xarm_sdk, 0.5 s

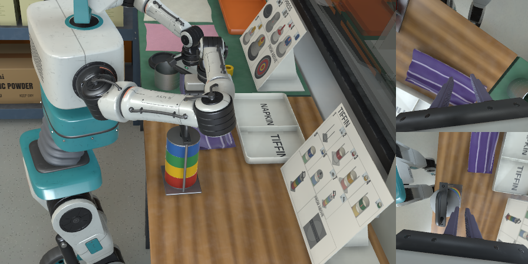R 360 -199 218, 1 1 -100, 96 -29 0, 18. L 459 121 70, 3 -1 -100, -39 92 -2, 50. Base. Camera -258 -1398 1222, 36 71 -61, 91 -40 7
right.set_servo_cartesian([360.1, -199.2, 217.7, 179.8, -0.4, 72.9])
right.set_gripper_position(118)
left.set_servo_cartesian([459.0, 121.5, 70.3, -178.9, 1.3, -156.9])
left.set_gripper_position(331)
base.move(0.0, 0.0, 0.0)

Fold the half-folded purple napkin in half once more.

right.set_servo_cartesian([359.8, -200.1, 216.8, 180.1, -0.1, 72.9])
right.set_gripper_position(122)
left.set_servo_cartesian([414.9, 100.6, 67.3, -179.9, 0.2, -172.9])
